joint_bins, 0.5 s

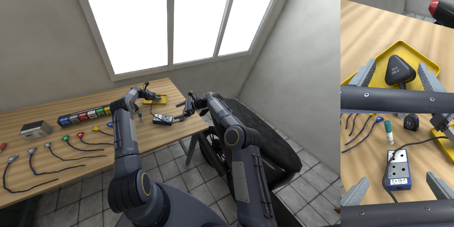R joints -26 81 4 31 36 73 88, 555 261 120, -29 78 -55, 94 34 -1, 106. L joints 39 63 1 36 45 51 89, 712 522 49, 77 -32 -55, -38 -92 0, 77. Torso joints 457. Camera 46 41 672, 61 33 -72, 47 -88 0

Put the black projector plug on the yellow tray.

128 128 128 128 128 128 128 245 132 90 126 156 126 138 133 180 128
